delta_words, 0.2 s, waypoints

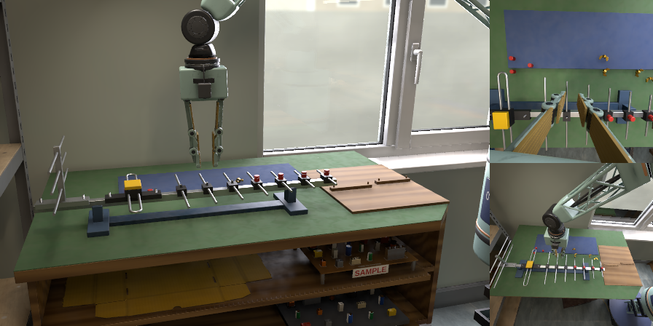R -102 358 1223, 2 100 0, 99 -2 14, 33. Base. Camera 1293, 0 29 96, 100 0 0

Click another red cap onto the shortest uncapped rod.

R left 64 down 9 away 19 cw 4 tipleft 2 B500500500
